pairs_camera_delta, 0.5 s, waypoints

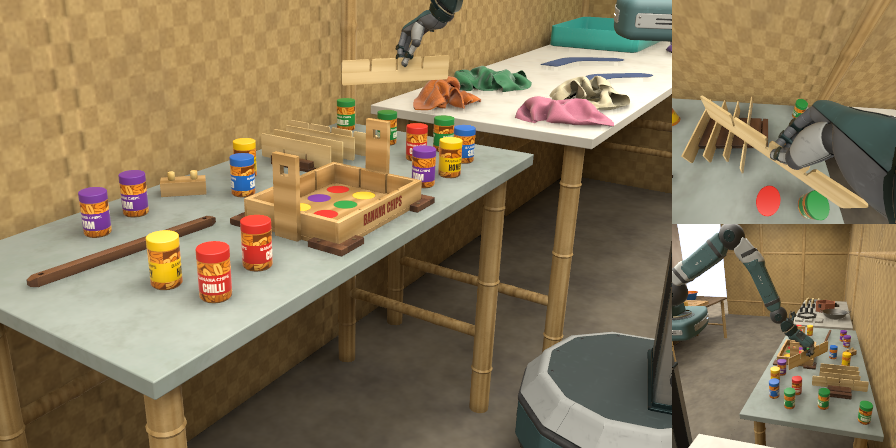R 169 -406 1896, -34 94 2, -47 -20 86, 0, tips 16 39 124, 20 52 122, 4 52 123. Base. Camera 572, -1 -93 -37

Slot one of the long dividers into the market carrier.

position x=+0 y=+0 z=+0 rotation rx=+0.2 ry=+0.2 rz=+0.0 thumb thumb_x=+4 thumb_y=+29 thumb_z=-13 index index_x=+0 index_y=-17 index_z=-9 middle middle_x=+0 middle_y=-9 middle_z=-5 | base forward=-13 left=-1 turn_left=+13.4
